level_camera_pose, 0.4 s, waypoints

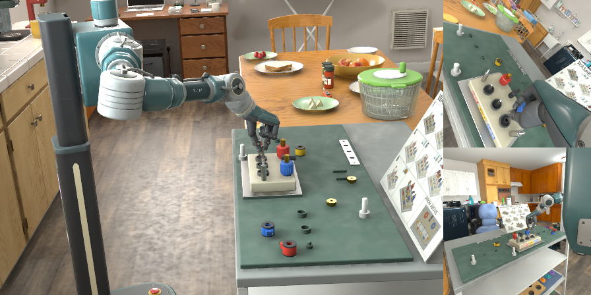R 80 619 1577, 3 100 2, 87 -3 50, 0, tips 15 37 124, 16 55 125, 7 45 62, -10 42 56, -22 42 51. Base. Camera 1548, -2 36 93, 100 5 0
R520655644503600502587497550000t500500500i500500500m500500500r500500500l500500500 B500500500

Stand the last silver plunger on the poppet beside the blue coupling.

R519659640502600502587497550000t501508498i501492497m500499500r499500500
